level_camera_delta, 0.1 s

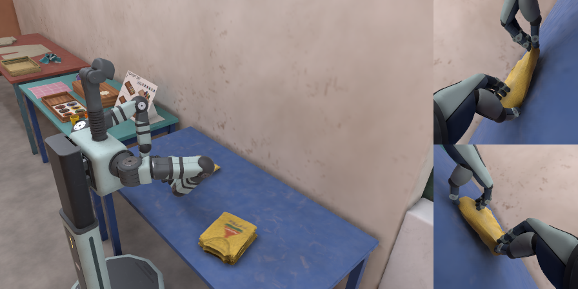R -121 1104 1538, 28 83 48, 28 -55 79, 0, tips 13 29 106, 18 41 105, 3 42 106, -11 38 102. L -202 1127 1631, 47 84 27, -80 54 -26, 36, tips 13 -16 104, 18 -65 105, 4 -65 106, -10 -65 102. Base. Camera 1151, 1 51 86, 100 -2 0

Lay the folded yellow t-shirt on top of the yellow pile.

R500500500500500500500t506544471i495474484m501485491r500500500 L500503501500500500501t500501500i500502500m500502500r500502500
